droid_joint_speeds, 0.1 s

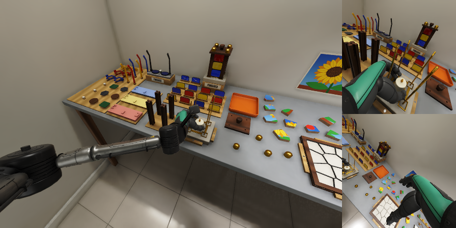R joints 128 80 -66 109 -87 105 -151, 408 -364 418, 1 0 -100, 100 -1 1, 96, tips 15 -12 123, 21 106 124, 4 106 125, -13 107 122, -28 104 102. L joints 59 35 -75 112 -1 -62 135, 558 -31 54, 41 -69 -60, -86 -50 -2, 42, tips 13 -18 124, 21 -75 125, 4 -74 125, -17 -136 104, -21 -41 53. Torso joints 207. Base. Head 9 33. Camera 162 13 460, 72 13 -68, 15 -99 -3

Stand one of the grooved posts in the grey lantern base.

[0.00, 0.00, 0.00, 0.00, 0.00, 0.00, 0.00, 0.00, 0.000, 0.000, 0.000, 0.000, 0.000, 0.000, 0.000, 0.000, 0.000, 0.000, 0.000, 0.000, 0.000, 0.000, 0.000, 0.25, 0.04, 0.07, 0.20, 0.33, -0.22, -0.12, 0.57, 0.000, 0.000, 0.000, 0.000, 0.000, 0.000, 0.000, 0.000, 0.000, -0.002, -0.014, -0.017, 0.000, 0.000, 0.000, 0.000, 0.000, 0.000, 0.00, 0.00, 0.00]
